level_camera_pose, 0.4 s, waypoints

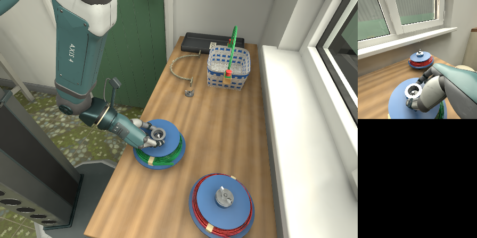R -62 456 343, 59 67 45, 51 12 -85, 24, tips 15 20 124, 15 72 125, 6 45 63. Camera 552, 1 75 67, 100 -1 0
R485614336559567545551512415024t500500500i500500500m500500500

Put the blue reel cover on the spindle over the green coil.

R484616336560568543556502417008t501516497i502483496
